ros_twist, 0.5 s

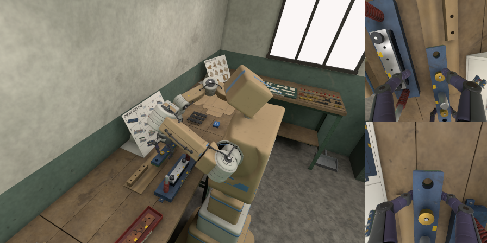R 450 -119 56, 0 -1 -100, -100 -6 0, 42, tips 0 -28 145, 0 31 146. L 403 94 119, 0 0 -100, 100 -7 0, 64, tips 0 41 146, 0 -40 146. Base. Camera -93 849 938, 39 -74 -55, -86 -50 7

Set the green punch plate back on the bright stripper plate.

right_twist: {linear: {x: 0.000, y: -0.001, z: 0.000}, angular: {x: 0.00, y: 0.00, z: 0.00}}
right_gripper: {position: 0.028}
right_thumb: {thumb_x: 0.000, thumb_y: 0.000, thumb_z: 0.000}
right_index: {index_x: 0.000, index_y: 0.000, index_z: 0.000}
left_twist: {linear: {x: 0.053, y: -0.009, z: -0.109}, angular: {x: -0.01, y: 0.01, z: 0.23}}
left_gripper: {position: 0.065}
left_thumb: {thumb_x: 0.000, thumb_y: 0.000, thumb_z: 0.000}
left_index: {index_x: 0.000, index_y: 0.000, index_z: 0.000}
cmd_vel: {linear: {x: 0.000, y: 0.000}, angular: {z: 0.000}}
